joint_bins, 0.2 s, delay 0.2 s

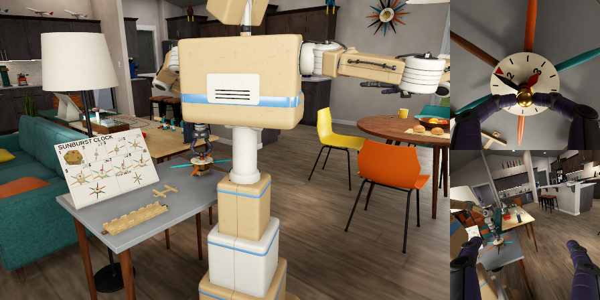R joints 105 123 -100 101 -56 71 144, 236 -453 494, 54 83 -14, 79 -56 -27, 126, tips 0 -74 146, 0 74 147. L joints 63 53 -102 98 -58 -20 -121, 299 357 106, 0 0 -100, 29 -96 0, 18, tips 0 18 130, 0 -17 131. Torso joints 698. Base. Camera -1069 -385 637, 87 38 -31, 40 -92 -2

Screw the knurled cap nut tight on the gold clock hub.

128 128 128 128 128 128 128 255 128 128 128 128 128 128 130 128 125 128 129 129 103 8 128 128 128 128 128 128 128 128 128 128
